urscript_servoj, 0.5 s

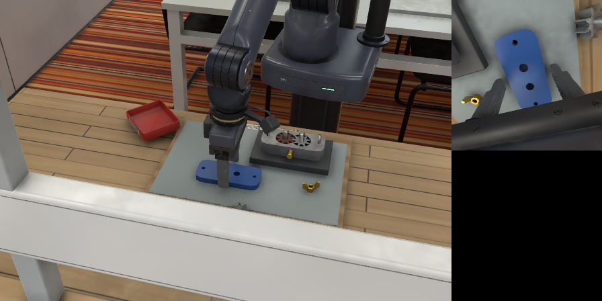R joints 2 52 68 0 60 -100, 606 -14 874, 0 0 -100, 99 14 0, 72. Torso joints 489. Camera 1337 273 1544, -73 -29 -62, -37 93 0
servoj([0.0287, 0.9064, 1.1870, 0.0046, 1.0431, -1.7390])
rq_move(89)
set_torso([0.489])

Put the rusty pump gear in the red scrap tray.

servoj([-0.0060, 0.7311, 1.2365, -0.0001, 1.1669, -1.2650])
rq_move(201)
